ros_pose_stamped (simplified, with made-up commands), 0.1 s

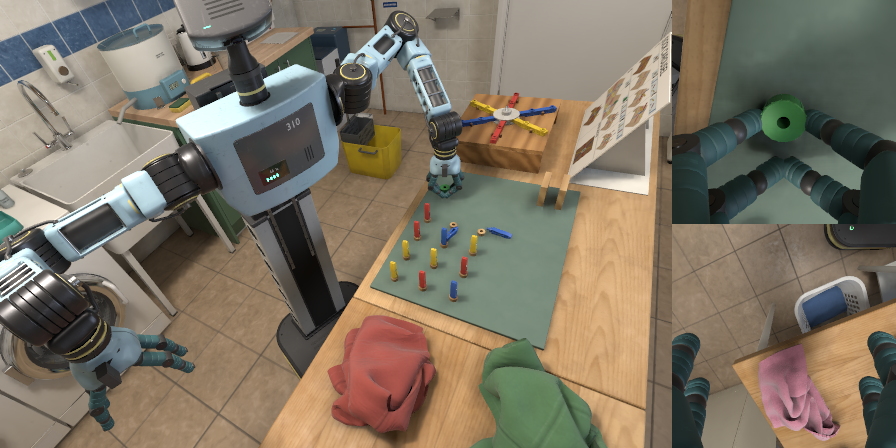R 361 -440 258, 0 0 -100, 0 100 0, 112, tips 19 -66 131, 19 66 131, -19 66 131, -19 -66 131. L 207 415 24, 0 0 -100, 76 66 0, 22, tips 19 19 129, 19 -20 130, -19 -5 125, -19 5 125. Base. Camera 802 -257 776, -66 32 -68, 58 79 -19
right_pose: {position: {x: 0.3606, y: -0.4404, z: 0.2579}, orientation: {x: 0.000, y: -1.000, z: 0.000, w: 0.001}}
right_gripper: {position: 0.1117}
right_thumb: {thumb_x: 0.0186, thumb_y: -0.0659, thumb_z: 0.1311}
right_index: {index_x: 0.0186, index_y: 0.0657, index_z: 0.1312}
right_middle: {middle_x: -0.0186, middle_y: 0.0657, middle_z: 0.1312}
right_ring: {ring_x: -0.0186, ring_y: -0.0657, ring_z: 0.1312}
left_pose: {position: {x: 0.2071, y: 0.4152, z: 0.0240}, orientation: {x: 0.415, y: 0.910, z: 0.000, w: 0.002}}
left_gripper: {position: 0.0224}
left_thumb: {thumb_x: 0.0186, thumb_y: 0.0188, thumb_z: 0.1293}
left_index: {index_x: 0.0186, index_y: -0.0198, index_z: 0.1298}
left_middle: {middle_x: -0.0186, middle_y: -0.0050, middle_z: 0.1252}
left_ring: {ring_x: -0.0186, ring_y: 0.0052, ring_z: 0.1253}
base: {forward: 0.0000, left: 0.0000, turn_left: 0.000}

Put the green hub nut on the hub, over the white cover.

right_pose: {position: {x: 0.3607, y: -0.4403, z: 0.2579}, orientation: {x: 0.000, y: -1.000, z: 0.000, w: 0.000}}
left_pose: {position: {x: 0.2056, y: 0.4226, z: 0.0448}, orientation: {x: 0.384, y: 0.923, z: 0.000, w: 0.002}}
left_gripper: {position: 0.0074}
left_thumb: {thumb_x: 0.0186, thumb_y: -0.0018, thumb_z: 0.1208}
left_index: {index_x: 0.0186, index_y: 0.0131, index_z: 0.1128}
left_middle: {middle_x: -0.0186, middle_y: 0.0110, middle_z: 0.1157}
left_ring: {ring_x: -0.0186, ring_y: -0.0103, ring_z: 0.1158}
base: {forward: 0.0000, left: 0.0001, turn_left: 0.000}
